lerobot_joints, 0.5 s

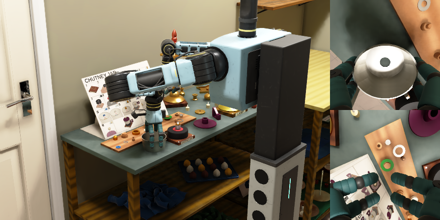R joints 69 24 -71 74 -111 94 69, 549 -119 130, 0 0 -100, -92 38 0, 17, tips 19 -17 109, 19 16 109, -19 16 109, -19 -16 109. L joints 73 44 -102 113 -111 74 38, 390 139 42, 0 0 -100, 82 -57 0, 92, tips 19 54 132, 19 -54 132, -19 -54 132, -19 55 132. Torso joints 736. Base. Camera -919 1446 887, 64 -67 -36, -73 -69 -1
{"right_j1.pos": 69.1, "right_j2.pos": 23.9, "right_j3.pos": -71.1, "right_j4.pos": 74.4, "right_j5.pos": -111.2, "right_j6.pos": 93.8, "right_j7.pos": 69.2, "right_grip.pos": 15, "right_thumb_x.pos": 18.6, "right_thumb_y.pos": -16.7, "right_thumb_z.pos": 108.9, "right_index_x.pos": 18.6, "right_index_y.pos": 16.1, "right_index_z.pos": 108.8, "right_middle_x.pos": -18.6, "right_middle_y.pos": 16.3, "right_middle_z.pos": 109.0, "right_ring_x.pos": -18.6, "right_ring_y.pos": -16.0, "right_ring_z.pos": 108.6, "left_j1.pos": 73.4, "left_j2.pos": 44.2, "left_j3.pos": -101.6, "left_j4.pos": 112.9, "left_j5.pos": -111.1, "left_j6.pos": 73.9, "left_j7.pos": 38.1, "left_grip.pos": 82, "left_thumb_x.pos": 18.6, "left_thumb_y.pos": 54.4, "left_thumb_z.pos": 131.8, "left_index_x.pos": 18.6, "left_index_y.pos": -53.5, "left_index_z.pos": 132.2, "left_middle_x.pos": -18.6, "left_middle_y.pos": -53.7, "left_middle_z.pos": 132.3, "left_ring_x.pos": -18.6, "left_ring_y.pos": 54.6, "left_ring_z.pos": 132.1, "t1.pos": 736.3, "forward.pos": 0.0, "left.pos": 0.0, "turn_left.pos": 0.0}

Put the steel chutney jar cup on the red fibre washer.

{"right_j1.pos": 69.1, "right_j2.pos": 23.9, "right_j3.pos": -71.1, "right_j4.pos": 74.6, "right_j5.pos": -111.2, "right_j6.pos": 93.8, "right_j7.pos": 69.2, "right_grip.pos": 14, "right_thumb_x.pos": 18.6, "right_thumb_y.pos": -16.0, "right_thumb_z.pos": 108.3, "right_index_x.pos": 18.6, "right_index_y.pos": 15.7, "right_index_z.pos": 108.9, "right_middle_x.pos": -18.6, "right_middle_y.pos": 16.4, "right_middle_z.pos": 108.5, "right_ring_x.pos": -18.6, "right_ring_y.pos": -16.2, "right_ring_z.pos": 108.7, "left_j1.pos": 77.1, "left_j2.pos": 46.1, "left_j3.pos": -98.6, "left_j4.pos": 117.0, "left_j5.pos": -106.8, "left_j6.pos": 78.3, "left_j7.pos": 38.5, "left_grip.pos": 69, "left_thumb_x.pos": 18.4, "left_thumb_y.pos": 41.3, "left_thumb_z.pos": 133.5, "left_index_x.pos": 18.6, "left_index_y.pos": -31.4, "left_index_z.pos": 133.8, "left_middle_x.pos": -18.6, "left_middle_y.pos": -31.8, "left_middle_z.pos": 133.9, "left_ring_x.pos": -18.6, "left_ring_y.pos": 31.6, "left_ring_z.pos": 134.0, "t1.pos": 736.4, "forward.pos": 0.0, "left.pos": 0.0, "turn_left.pos": 0.0}
